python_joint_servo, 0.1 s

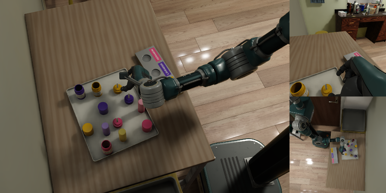R joints 20 9 -18 80 -35 -96 137, 573 -279 913, 52 -24 -82, -42 -91 0, 29, tips 15 16 124, 15 77 125, 6 43 74, -10 40 66, -21 39 60. Torso joints 861. Camera 614 297 1896, -9 -45 -89, -99 16 2
arm.servo_j([0.347, 0.158, -0.311, 1.388, -0.614, -1.682, 2.389])
arm.gripper.move(0.029)
arm.move_thumb(0.015, 0.016, 0.124)
arm.move_index(0.015, 0.077, 0.125)
arm.move_middle(0.006, 0.043, 0.074)
arm.move_ring(-0.010, 0.040, 0.066)
arm.move_little(-0.021, 0.039, 0.060)
torso.move(0.861)

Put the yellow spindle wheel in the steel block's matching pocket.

arm.servo_j([0.392, 0.145, -0.304, 1.245, -0.613, -1.596, 2.434])
arm.move_middle(0.005, 0.043, 0.075)
arm.move_little(-0.021, 0.039, 0.059)
